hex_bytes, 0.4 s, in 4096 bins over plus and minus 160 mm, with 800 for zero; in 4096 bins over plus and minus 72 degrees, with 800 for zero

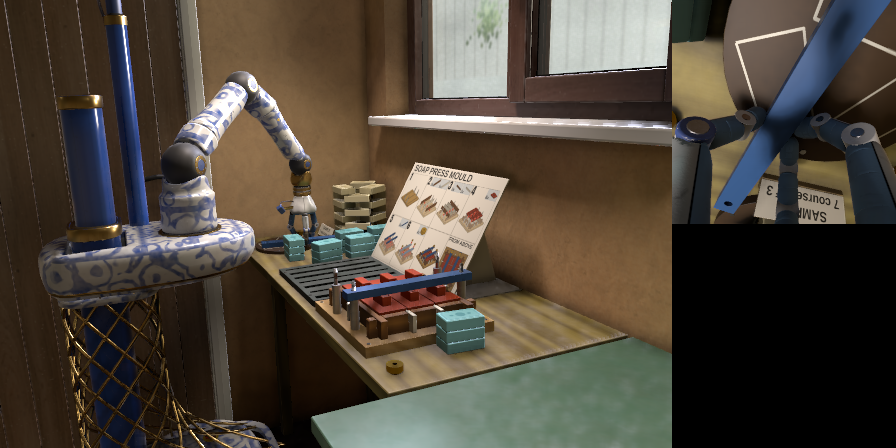R -124 460 1879, 0 100 0, -19 0 98, 22, tips 0 -26 146, 11 12 142, -10 12 142. Base. Camera 468, -1 21 98, 100 4 0

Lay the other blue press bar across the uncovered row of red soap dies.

8077B77048028017F9F4780080080080480180D7ED7F780E800800800
